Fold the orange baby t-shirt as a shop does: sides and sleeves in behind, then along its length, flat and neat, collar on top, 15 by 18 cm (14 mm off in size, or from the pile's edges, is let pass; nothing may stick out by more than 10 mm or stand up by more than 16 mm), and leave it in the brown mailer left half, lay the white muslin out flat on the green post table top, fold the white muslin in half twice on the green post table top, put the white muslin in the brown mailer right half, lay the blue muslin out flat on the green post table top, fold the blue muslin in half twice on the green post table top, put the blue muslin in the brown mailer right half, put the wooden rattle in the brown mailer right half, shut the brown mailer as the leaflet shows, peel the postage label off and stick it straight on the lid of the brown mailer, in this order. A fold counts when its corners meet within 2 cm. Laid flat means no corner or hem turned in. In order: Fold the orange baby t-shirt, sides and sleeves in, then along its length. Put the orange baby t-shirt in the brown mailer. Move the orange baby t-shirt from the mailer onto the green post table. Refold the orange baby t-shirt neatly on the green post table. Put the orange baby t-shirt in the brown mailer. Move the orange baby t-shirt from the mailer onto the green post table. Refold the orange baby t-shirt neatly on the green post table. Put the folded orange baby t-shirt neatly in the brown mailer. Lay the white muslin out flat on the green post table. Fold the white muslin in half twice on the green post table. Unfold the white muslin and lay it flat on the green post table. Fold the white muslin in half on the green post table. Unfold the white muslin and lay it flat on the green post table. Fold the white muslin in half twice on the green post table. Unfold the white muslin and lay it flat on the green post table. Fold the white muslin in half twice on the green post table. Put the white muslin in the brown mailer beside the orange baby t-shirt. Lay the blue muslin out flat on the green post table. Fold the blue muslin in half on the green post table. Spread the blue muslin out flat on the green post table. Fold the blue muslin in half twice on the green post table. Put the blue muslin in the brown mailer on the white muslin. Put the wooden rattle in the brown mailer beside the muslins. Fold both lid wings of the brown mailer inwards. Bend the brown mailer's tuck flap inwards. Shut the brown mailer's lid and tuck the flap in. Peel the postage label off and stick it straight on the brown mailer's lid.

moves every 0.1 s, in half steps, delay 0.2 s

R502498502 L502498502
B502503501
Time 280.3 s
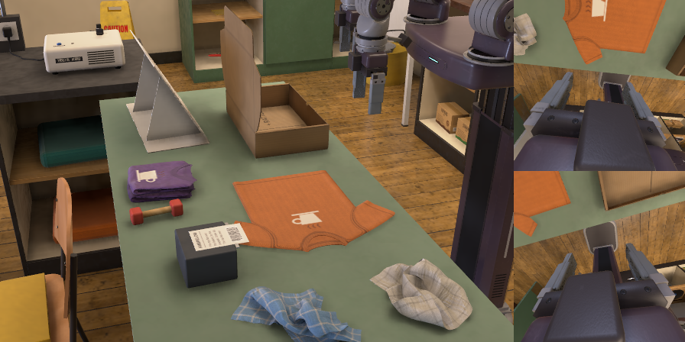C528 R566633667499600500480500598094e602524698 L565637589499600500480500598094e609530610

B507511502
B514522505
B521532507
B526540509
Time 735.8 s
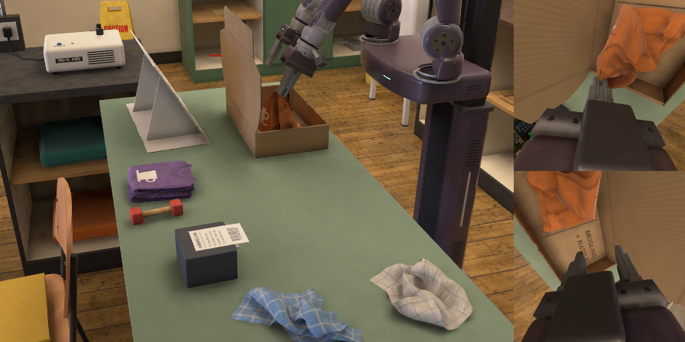C528 R516658717449585485418447477056e583555749 L518662674450585485582552523003e592561677

hold
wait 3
R502496502 L502494502e496494501
R502486502e502488500 L502484502e494482501
R502472500e502474500 L502472500e496470501
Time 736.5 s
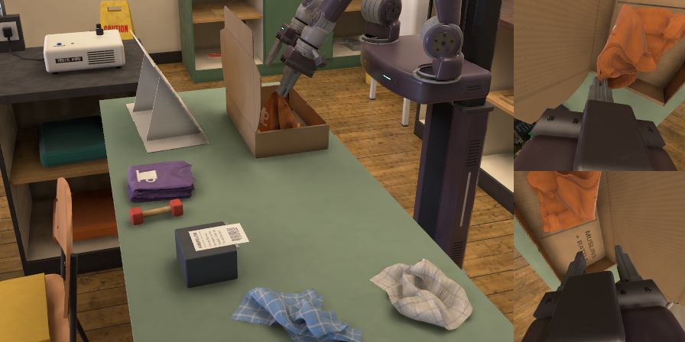C528 R516658717449585485418447477056e583555749 L518662674450585485582552523003e592560677

R502458500e500462500 L502460500e498460498
R502448500e500450500 L502448500e502452500
R502440500e500444500 L502440500e504446499
R502444500e500448500 L502444500e502448500
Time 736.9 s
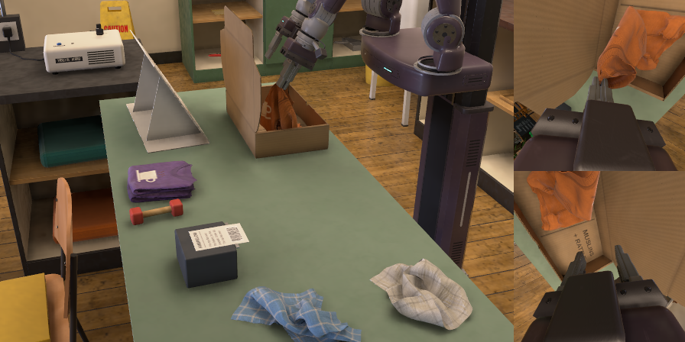C528 R516649717449585485418447478056e583547749 L518653674450585485582552523003e591552677

R502452502e500454500 L502452502e500452500
R502456502e500456500 L502454502e500456500
R502456500e500456498 L502454500e500456500
R502456500e500458498 L502456500e500458500
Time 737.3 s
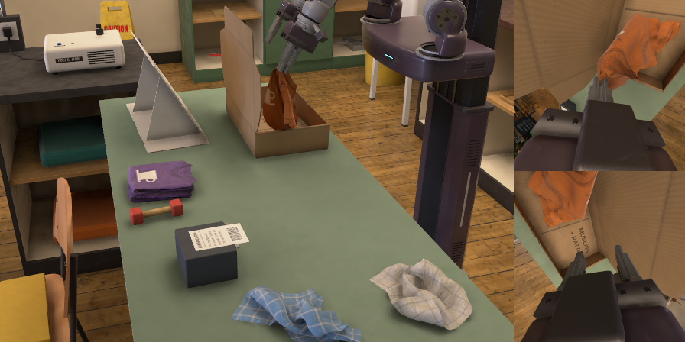C528 R516638717449585485418447478056e583536749 L518642675450585485582552523003e592541677

R502458500e500460500 L502458500e500460500
R502458502e500460500 L502456500e500460500
R502462502e500464500 L502462502e498462500
R502474500e497474496 L502474502e496472499
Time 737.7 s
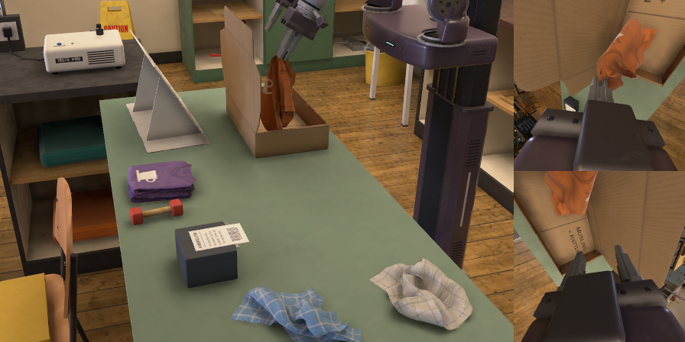C528 R516629717449585485418447478056e583526749 L518633674450585485582552523003e592531677

Re500490498 Le498490500
R502496500e500498500 L500496500e500498498
Le502500500
Re500498500 Le500498498
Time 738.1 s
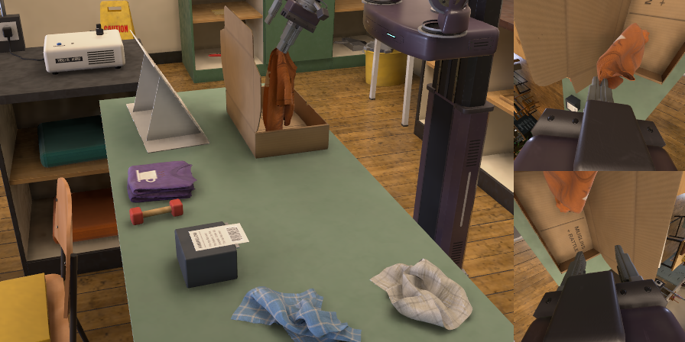C528 R516626717449585486418447477056e583523749 L518630675450585485582552523003e591528677

hold
hold
hold
hold
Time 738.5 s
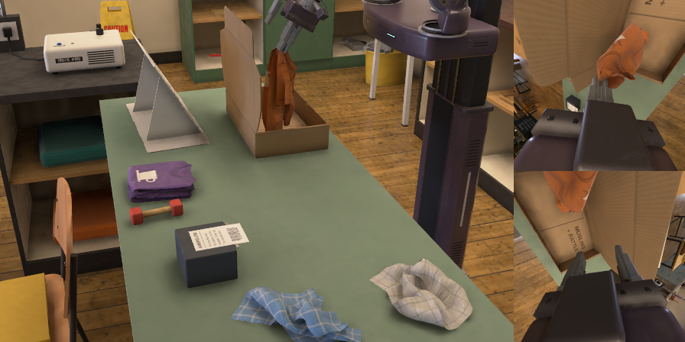C528 R516626717449585485418447477056e583523749 L518630675450585485582552523003e591528677

hold
hold
hold
hold
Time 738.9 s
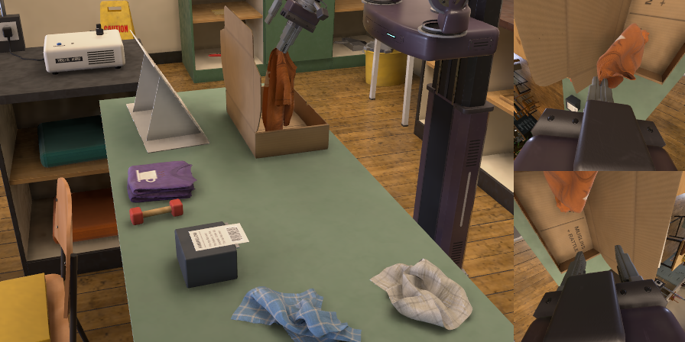C528 R516626717449585485418447478056e583523749 L518630675450585485582552523003e591528677

hold
hold
hold
hold
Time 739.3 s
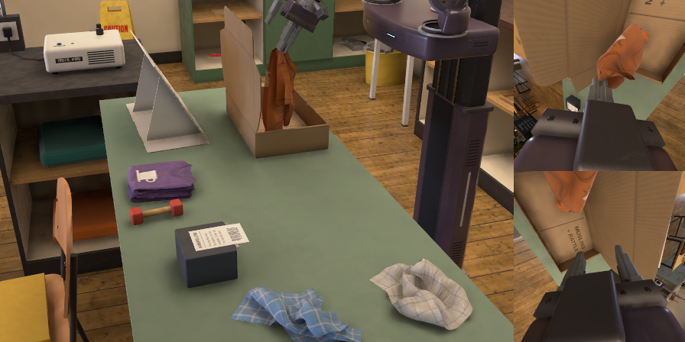C528 R516626717449585485418447478056e583523749 L518630675450585485582552523003e591528677

hold
hold
hold
hold
R503494504 L504488501
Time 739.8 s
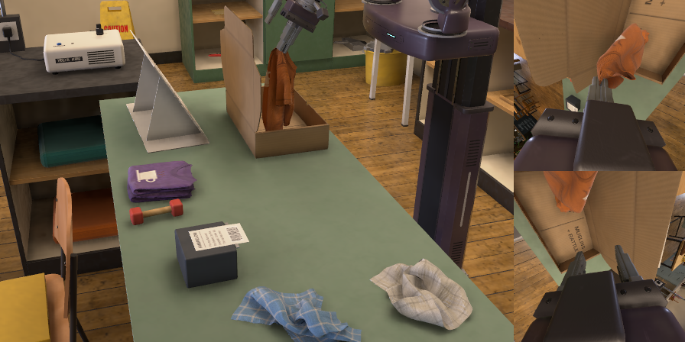C528 R516626717449585485418447478056e583523749 L518630675450585485582552523003e591528677

R503490506500500502500 L504476501
R503486507 L506466501
R505484507500500502500 L506458501
R504482509 L504450501
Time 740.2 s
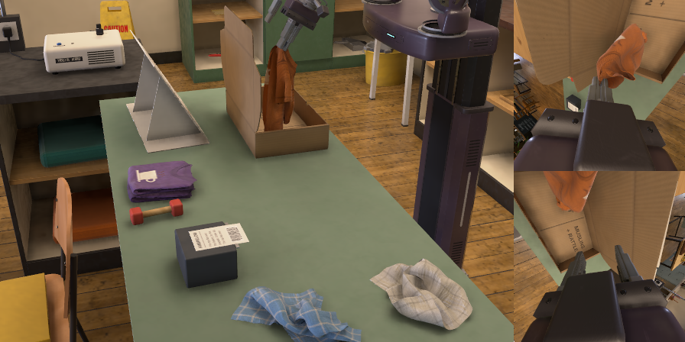C528 R516624718449585486419447477056e584522750 L518626675450585485582552523003e593524677

R504480509498500502500 L505448503
R502482510 L507450503
R504484509500500502500 L507454503
R503484506 L504464501
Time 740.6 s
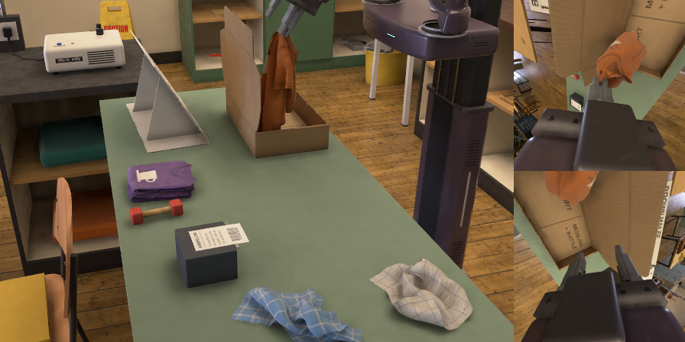C528 R517621719447584485419445478056e586520752 L519616675450585485582552523003e598518676

R503488504500500502500 L502474500
R501494504 L502484500
hold
hold
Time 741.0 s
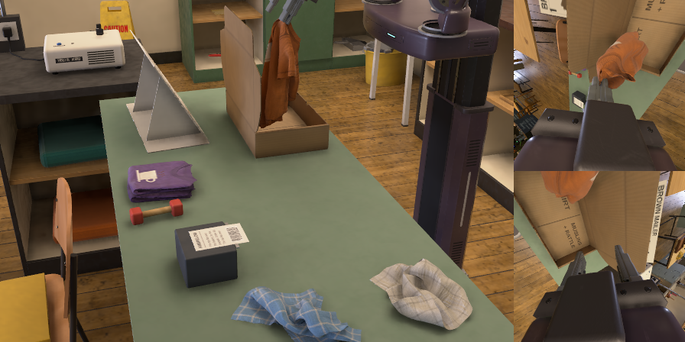C528 R517618721446583485420444478056e588518753 L520609675450585485582552523003e602516676

R502498500
hold
hold
B498505500
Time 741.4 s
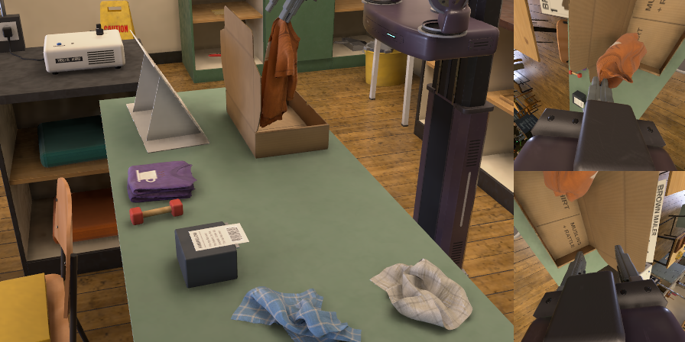C528 R517618721446583485420444478056e588518753 L520609675450585485582552523003e602516676

B495512500
B491520500
B488528500
B485535500
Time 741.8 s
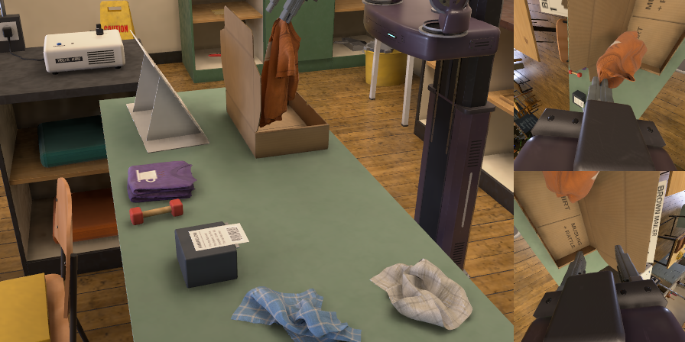C528 R518618719447583485420445478056e591518749 L522609673450585485582552523003e605516671

B482541500
B480547499
B478552499
B476556500
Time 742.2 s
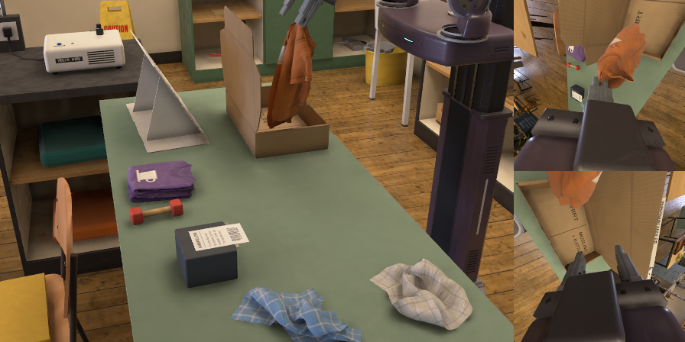C528 R530618704446583485420444478056e603518733 L534609658450585485582552523003e617516656

B475559500
L504498497 B474562500
B473563500
B472563499
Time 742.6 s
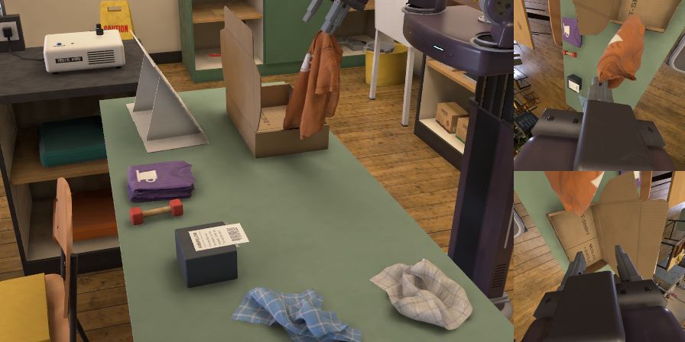C528 R547618683446583485420444478056e621518711 L551609637450585485582552523003e635516634

B473562499
B474560500
B475557500
B477554500
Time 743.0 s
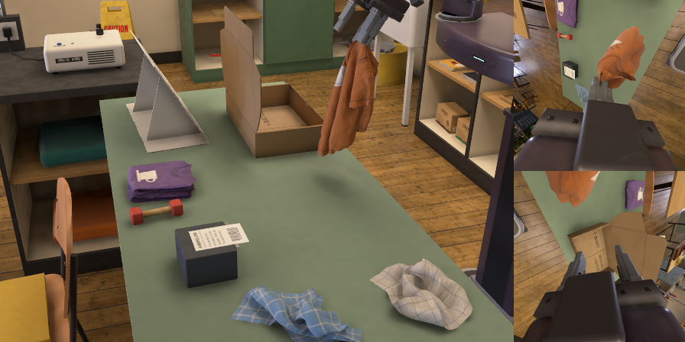C528 R567618659446583485420444478056e640518688 L570609613450585485582552523003e653516610

B479549500
B482543499
B484537499
L497498507500500500500 B487530500
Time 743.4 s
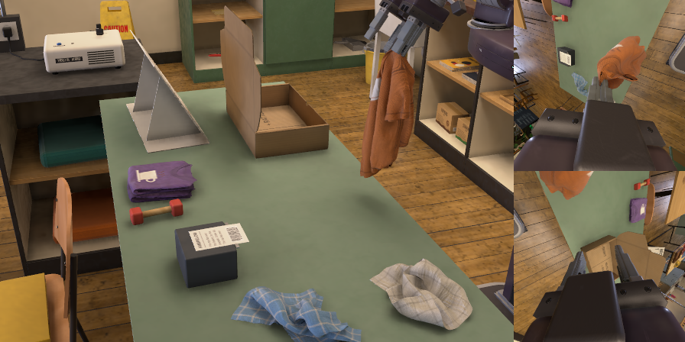C528 R583618639446583485420444478056e655518669 L586609593450585486582552523003e668516592

B490523500
B494515500
B497507500
hold
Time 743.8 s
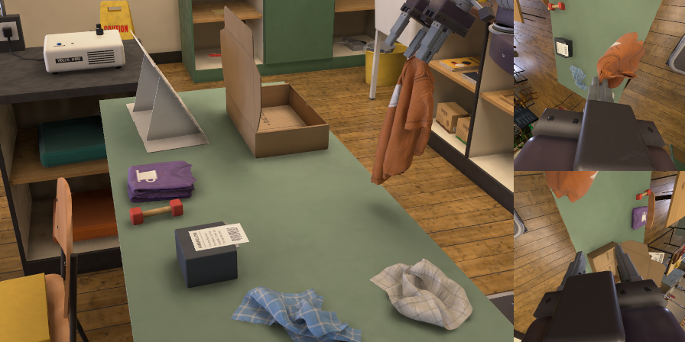C528 R591618628446583486420444478056e662518660 L594609583450585486582552523003e675516583

hold
hold
hold
hold
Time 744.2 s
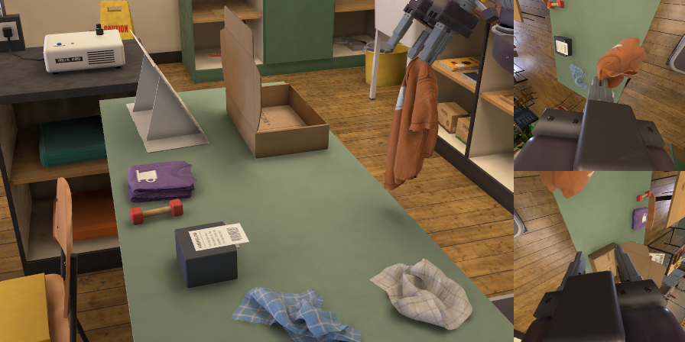C528 R591618628446583485420444478056e662518660 L594609583450585486582552523003e676516582

hold
hold
hold
hold
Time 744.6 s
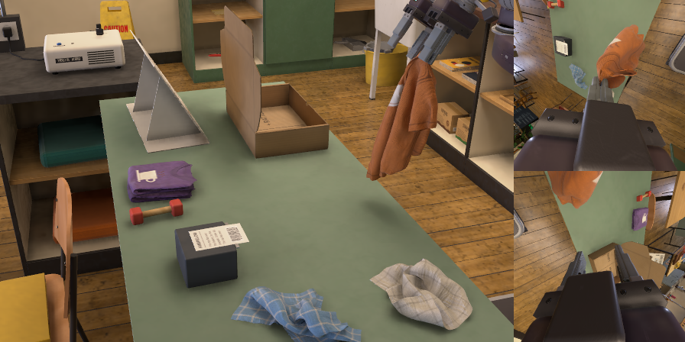C528 R591618628446583485420444478056e662518660 L594609582450585486582552523003e676516582

hold
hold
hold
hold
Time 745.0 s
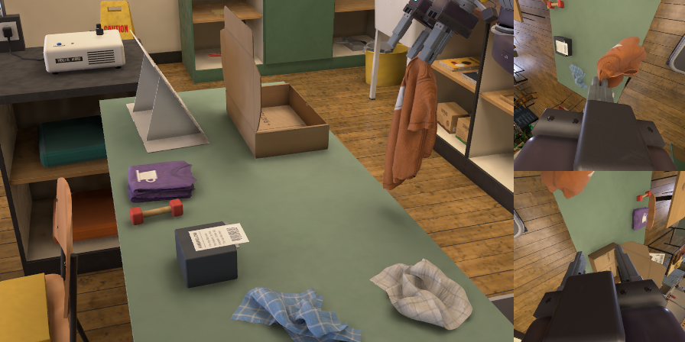C528 R591618628446583485420444478056e662518660 L594609582450585486582552523003e676516582

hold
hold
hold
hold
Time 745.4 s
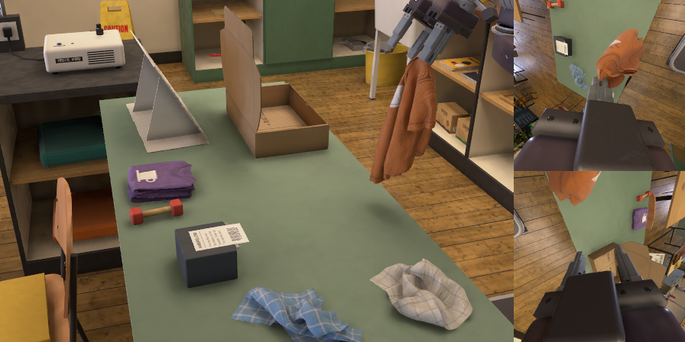C528 R591618628446583485420444478056e662518660 L594609582450585486582552523003e676516582

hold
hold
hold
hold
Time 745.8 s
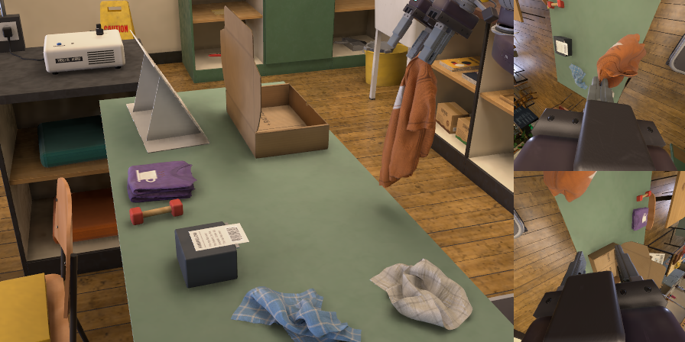C528 R591618628446583485420444478056e662518660 L594609582450585486582552523003e676516582

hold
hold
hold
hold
